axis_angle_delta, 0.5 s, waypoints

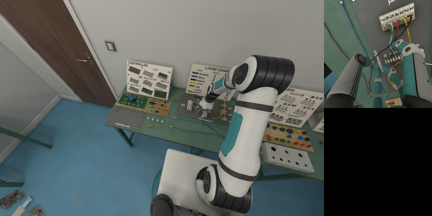R 573 20 970, 3 2 -100, 28 -96 -1, 20, tips 0 -18 146, 61 -20 149, 11 15 146, -11 15 147, -57 -18 148. Base. Camera 11 205 1760, 53 14 -83, 25 -97 0

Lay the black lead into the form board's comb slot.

position: -0.2 -1.2 -3.6; rotation: 0.03 -0.06 -1.00 19.8; gripper: 2.0; thumb: 0.0 0.0 0.0; index: -0.5 0.2 -0.2; middle: -0.1 0.0 0.0; ring: 0.0 0.0 0.0; little: 0.4 0.1 -0.1
base: 0.0 0.0 0.0
